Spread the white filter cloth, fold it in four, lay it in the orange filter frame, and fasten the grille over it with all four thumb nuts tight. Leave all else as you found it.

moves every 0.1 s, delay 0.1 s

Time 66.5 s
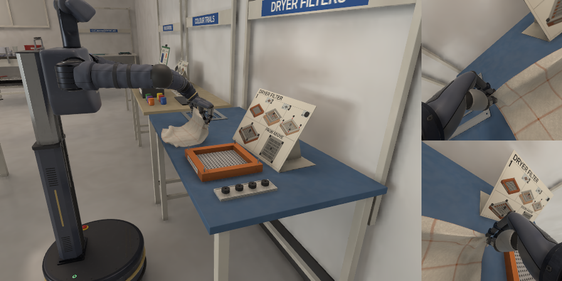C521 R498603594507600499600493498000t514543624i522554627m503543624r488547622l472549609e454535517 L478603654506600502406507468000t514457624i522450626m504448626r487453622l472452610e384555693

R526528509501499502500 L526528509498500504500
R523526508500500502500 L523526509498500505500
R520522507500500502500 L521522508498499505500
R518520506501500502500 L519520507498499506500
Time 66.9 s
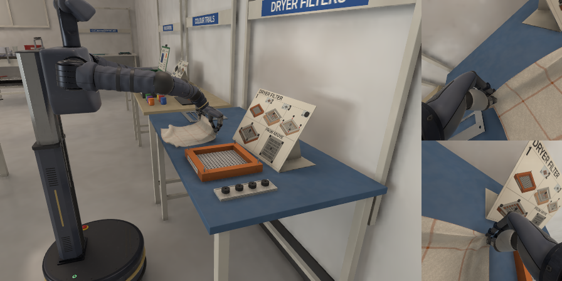C521 R509616598503600499600497498000t514543624i522554627m503543624r488547622l472549609e453543526 L488616658499600500405499468000t514457624i522450626m504448626r487453622l472452610e391559686

R516517505 L516517505498500505500
R513514504500500501500 L514513504498500504500
R510511503 L510511504499500504500
R507508503 L507508503499500503500
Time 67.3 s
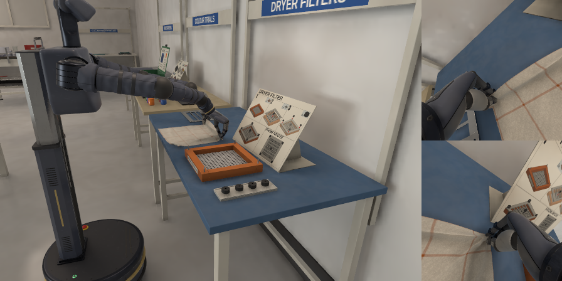C521 R516623600500600499600500498000t514543624i522554627m503543624r488547622l472549609e451549533 L495623660491599496406490467000t514457624i522450626m504448626r487453622l472452610e399561678

R504504501501500500500 L504504502
hold
hold
R500500500
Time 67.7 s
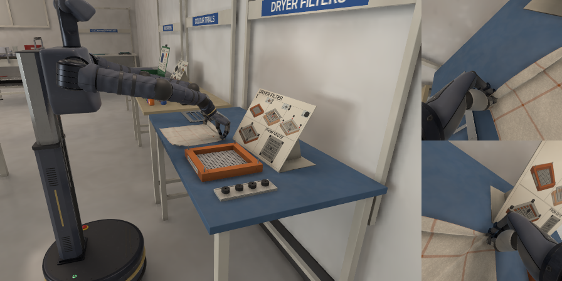C521 R517625600500600500600500498000t514543624i522554627m503543624r488547622l472549609e450551536 L496625661489599496406488468000t514456624i522450626m504448626r487453622l472452610e401561674

hold
hold
hold
hold
hold
L500500501
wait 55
Rt505529485 Ll500499500
Rt504518491i498488495m501503500r499507501l498506501 Lt503480491i498510496m500502498r500493501l499494501
Rt502493499i499507499m499519503r499516501l497520502 Lt502506499i499487502m499487500r499482502l497482502
Rt501474501i499520500m499533502r500526500l499527501 Lt501526501i500476501m500479500r498469501l500470500
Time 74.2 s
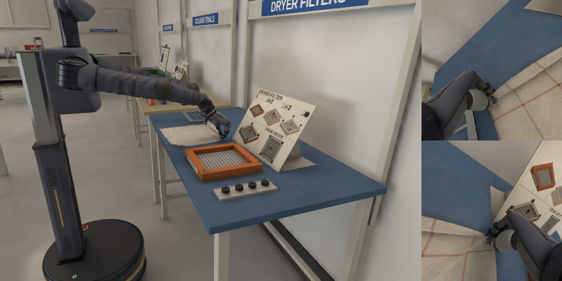C521 R517625600500600500600500498000t514544624i522555627m504544624r487548622l472550610e450551536 L496625661489599496406488468000t514456624i523449626m504448626r487452622l472450610e401561674

Rt501468502i500523499m499530502r500525499l502526499 Lt501531500i500473499m500474499r500474499
Rt500475501i500520499m502517499r501516499 Li499480498m500484500r502485498
Rt500490500i500508499m502509500r501509499l502507498 Lt500511499i498491498m500492499r502494499l502494498
Rm501504500 Lt500503500m500498500l501497499
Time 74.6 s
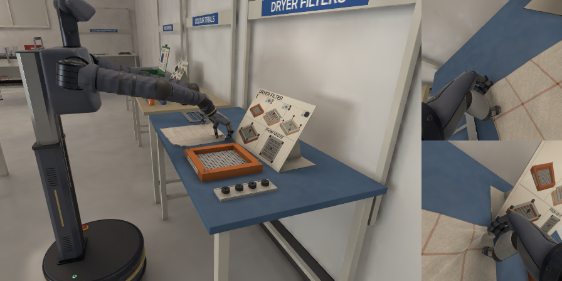C521 R517625600500600500600500498045t515516625i521577626m503575625r487576622l472580610e450551536 L496625661489599496406488468045t515483624i522423626m504423625r487422622l472421610e401561674

Rr500502500 Lr500499500
hold
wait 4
R500499500 L500499500
R500495500 L500495500
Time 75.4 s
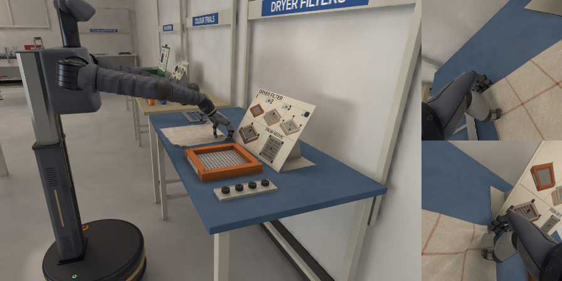C521 R517625600500600500600500498050t515514625i521579626m504579626r488580622l473582609e450551536 L496625661489599496406488468051t515486624i520420625m504421625r488420622l473418609e401561674

R500490500 L499490500
R497484499500498500500 L497484499501500499500e497491508
R493480498500495500500e506484487 L494479497501500497500e492489514
R488477496500492500500 L488477495502500495500
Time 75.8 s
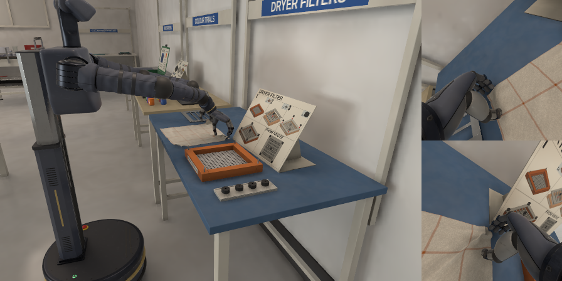C521 R516620600500600500600500500050t515514625i521579626m504579626r488580622l473582609e451549534 L496619661490599497406490468051t515486624i520420625m504421625r488420622l473418609e400559676

R481478494500489500500 L481479493502499494500
R473483492500487500500 L472482489502499495500
R467488490500486501500 L464487486501499496500
R464492489500486501500e501489467 L460493485501498498500
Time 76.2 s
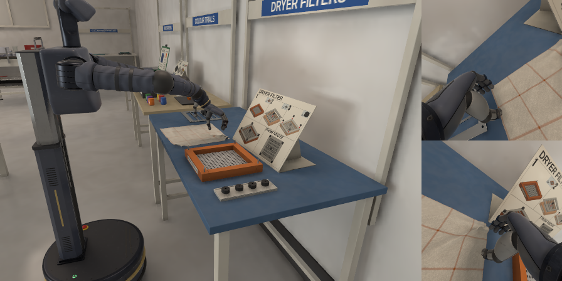C521 R506611598501600500598499518050t515514625i521579626m504579626r488580622l473582609e453542522 L486611657499600500406499466051t515486624i520420625m504421625r488420622l473418609e393556685

R465495490500488501500e500491473 L459497485500498500500
R471499492500490501500e499495479 L466499487
R479500494500492500500 L476500491500499501500
R489500497 L487500494
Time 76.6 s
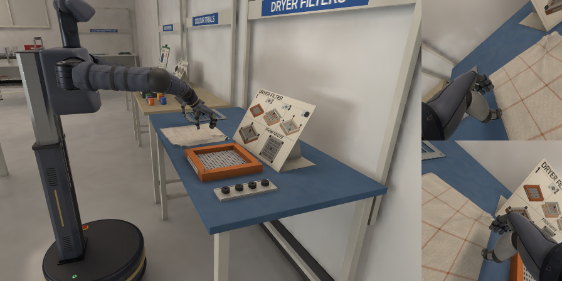C521 R493609594501600500594499534050t515514625i521579626m504579626r488580622l473582609e453538509 L470609651501600500407501464051t515486624i520420625m504421625r488420622l473418609e383557693

R497501498
L500500500
hold
R500501500 L500501500
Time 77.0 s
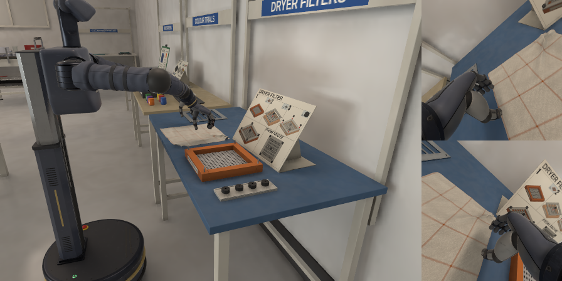C521 R491609593500600500593499536050t515514625i521579626m504579626r488580622l473582609e453538507 L468609650500600500407500463051t515486624i520420625m504421625r488420622l473418609e382557693

R500508500500499500500 L500508500
R501517500 L499516500500499500500
R502524500500499501500 L499524500500498500500
R502528500500498500500 L499529500e500510496
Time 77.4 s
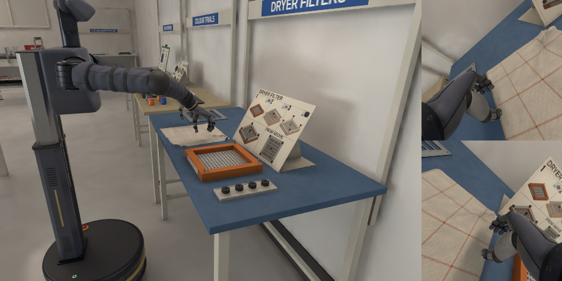C521 R491614593500600500593500537050t515514625i521579626m504579626r488580622l473582609e453540508 L468614650500600500407500463051t515486624i520420625m504421625r488420622l473418609e382559693

R502527499 L499528500500499500500e500509496
R501523499500499500500 L499523500e500509496
R500516500 L499516500
R500510500 L500510500
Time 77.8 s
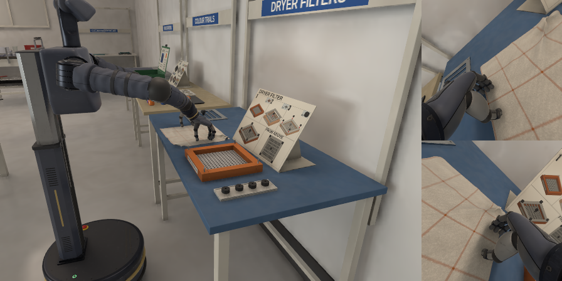C521 R492625593500600500592500539050t515514625i521579626m504579626r488580622l473582609e452547509 L467625651500600500408500461051t515486624i520420625m504421625r488420622l473418609e382563691

R499505500 L500504500
Lt500499500i501500501
hold
Lm500500501
Rt500504500i500496500m500497500r500497500l500496500 L500504500t500496500i500503500m500503501r500503500l500504500
Rt500505500i500495500m500495500r500495500l500494500 Lt500495500i500505500m500505500r500505500l500505500
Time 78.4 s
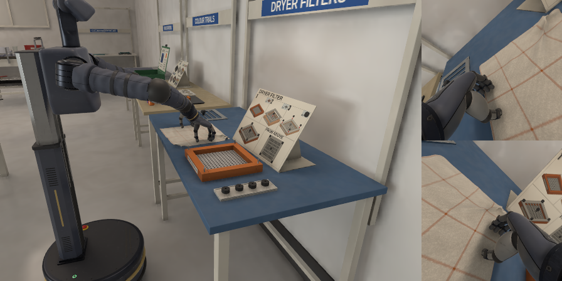C521 R492626593500600500592500539050t515515625i521579626m504579625r488580622l473582609e452548510 L467626651501600500408501461050t515486624i521421626m504421625r488420622l473418609e381564691

Ri500495500r500495500l500494500 Lt500495500i500505500m500505500r500505500l500505500
Rt501505500i500494500m500495500r500495500l500494500 Lt500496500i500506500m500505500r500505500l500505500
Rt501505500i500494500m500495500r500495500l500494500 Lt500496500i500506500m500505500r500505500l500505500
Ri500494500m500495500r500495500l500495500 Lt500496500i500506500m500505500r500505500l500505500
